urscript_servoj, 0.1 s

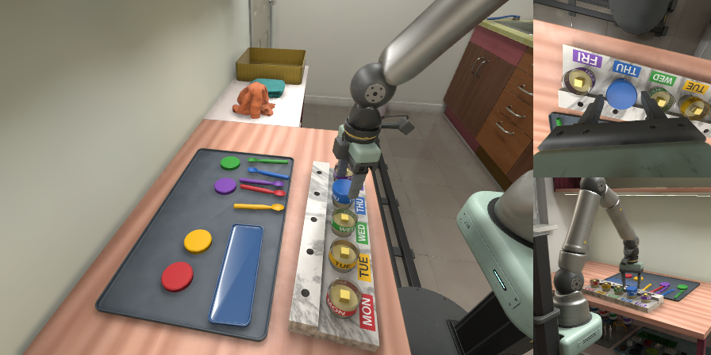R joints 15 16 9 127 -4 37 -18, 424 -48 95, 1 0 -100, -25 97 0, 67. Torso joints 475. Base. Camera 549 442 491, 10 -77 -63, -99 -13 1
servoj([0.2598, 0.2738, 0.1499, 2.2210, -0.0630, 0.6459, -0.3187])
rq_move(100)
set_torso([0.475])
set_base([0.000, 0.000, 0.0000])

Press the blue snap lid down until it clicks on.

servoj([0.2616, 0.2629, 0.1511, 2.2135, -0.0591, 0.6641, -0.3219])
